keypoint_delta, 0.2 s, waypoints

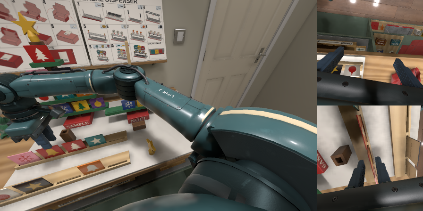R -392 328 229, -7 100 -4, 32 -2 -95, 24. L -443 294 -79, -17 97 19, -96 -12 -25, 110. Base. Head -44 36. Camera 439, 0 59 81, 100 0 0

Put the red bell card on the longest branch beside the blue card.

R501518500496499502497500502 L500500500
